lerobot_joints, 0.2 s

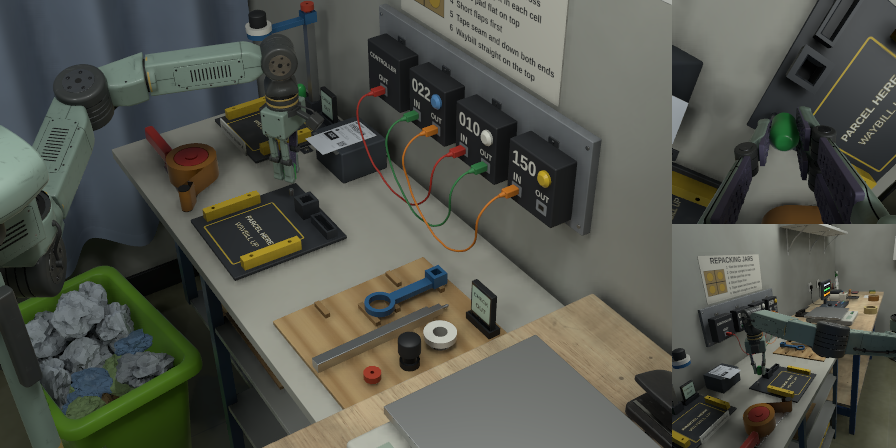R joints -37 107 92 79 72 91 38, 809 -35 86, -1 0 -100, -99 -17 1, 24. Torso joints 609. Camera -363 -1208 1165, 60 54 -60, 64 -77 -6
{"j1.pos": -37.3, "j2.pos": 107.4, "j3.pos": 92.1, "j4.pos": 79.3, "j5.pos": 72.0, "j6.pos": 91.4, "j7.pos": 38.5, "grip.pos": 20, "t1.pos": 608.7}

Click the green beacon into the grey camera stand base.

{"j1.pos": -37.4, "j2.pos": 105.8, "j3.pos": 93.8, "j4.pos": 78.3, "j5.pos": 73.8, "j6.pos": 89.4, "j7.pos": 36.5, "grip.pos": 12, "t1.pos": 608.7}
